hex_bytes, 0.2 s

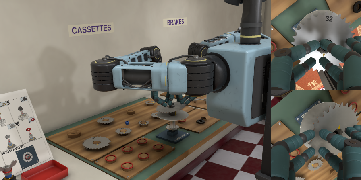R 195 373 1152, -29 95 -7, -93 -30 -23, 5, tips 18 -9 129, 19 13 131, -19 13 131, -19 -9 130. L 113 373 1135, 28 96 9, 93 -29 23, 0, tips 19 14 131, 19 -2 127, -19 -7 129, -19 13 131. Base. Camera 530, -1 27 96, 100 4 0

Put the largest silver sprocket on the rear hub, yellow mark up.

7BF7FA80E7E98776FCFFF8097E880C8008008008008008008008008007CF7F37F57DB8696FAE9A8008008008007DF804800800800800800800800800800
